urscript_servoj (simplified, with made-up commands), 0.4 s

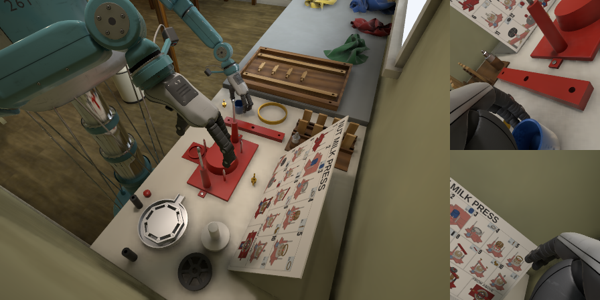R joints 62 9 -62 78 -155 82 -124, 567 -29 1152, 0 0 -100, 100 0 0, 96, tips 15 -12 123, 21 106 124, 4 106 125. L joints -3 40 -22 62 80 -19 -45, 338 421 812, 0 0 -100, -97 23 0, 60, tips 15 -10 125, 21 -85 126, 4 -84 125. Torso joints 535. Base. Camera 783 -223 1482, -41 48 -78, 81 59 -6
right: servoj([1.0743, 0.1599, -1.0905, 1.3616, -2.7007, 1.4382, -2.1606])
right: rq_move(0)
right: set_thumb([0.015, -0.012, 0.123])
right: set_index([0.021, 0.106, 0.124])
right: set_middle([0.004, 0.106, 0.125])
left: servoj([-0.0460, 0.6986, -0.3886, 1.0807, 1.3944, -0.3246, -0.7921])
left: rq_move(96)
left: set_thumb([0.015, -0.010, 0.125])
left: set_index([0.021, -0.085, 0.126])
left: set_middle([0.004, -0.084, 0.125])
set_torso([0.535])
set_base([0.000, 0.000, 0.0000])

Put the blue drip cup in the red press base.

left: rq_move(174)
left: set_thumb([0.015, -0.015, 0.125])
left: set_index([0.021, -0.077, 0.126])
left: set_middle([0.004, -0.076, 0.125])
